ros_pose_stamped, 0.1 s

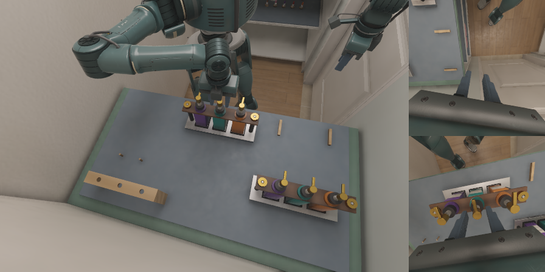R 381 -163 200, 0 0 -100, 57 82 0, 41. L 438 239 245, 0 0 -100, -60 80 0, 27. Base. Camera 729 -301 783, -40 7 -91, 37 92 -9
right_pose: {position: {x: 0.3807, y: -0.1631, z: 0.2001}, orientation: {x: -0.300, y: -0.954, z: -0.001, w: 0.000}}
right_gripper: {position: 0.0407}
left_pose: {position: {x: 0.4384, y: 0.2392, z: 0.2445}, orientation: {x: 0.319, y: -0.948, z: -0.001, w: 0.001}}
left_gripper: {position: 0.0268}
base: {forward: 0.0000, left: 0.0000, turn_left: 0.000}

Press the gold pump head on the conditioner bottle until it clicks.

right_pose: {position: {x: 0.3805, y: -0.1631, z: 0.1994}, orientation: {x: -0.300, y: -0.954, z: 0.000, w: 0.001}}
left_pose: {position: {x: 0.4383, y: 0.2392, z: 0.2443}, orientation: {x: 0.319, y: -0.948, z: -0.001, w: 0.001}}
